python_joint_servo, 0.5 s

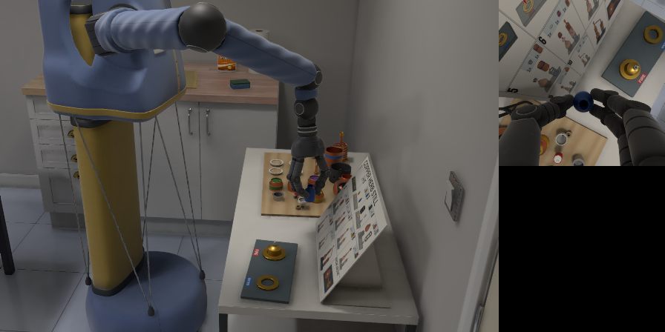R joints 107 36 -126 105 -69 -6 -64, 787 -290 158, 16 -20 -97, -77 -64 1, 25, tips 0 -24 176, 15 24 178, -15 24 178. Torso joints 780. Base. Camera 1086 -1845 994, -28 86 -43, 95 32 2
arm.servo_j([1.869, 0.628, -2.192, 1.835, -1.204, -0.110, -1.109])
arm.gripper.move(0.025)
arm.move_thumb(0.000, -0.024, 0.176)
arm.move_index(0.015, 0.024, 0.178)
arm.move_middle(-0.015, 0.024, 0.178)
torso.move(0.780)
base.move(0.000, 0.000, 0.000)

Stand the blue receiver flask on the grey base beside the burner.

arm.servo_j([1.860, 0.773, -2.241, 1.778, -1.221, -0.102, -1.010])
arm.gripper.move(0.011)
arm.move_thumb(0.000, -0.012, 0.172)
arm.move_index(0.015, 0.015, 0.175)
arm.move_middle(-0.015, 0.015, 0.176)
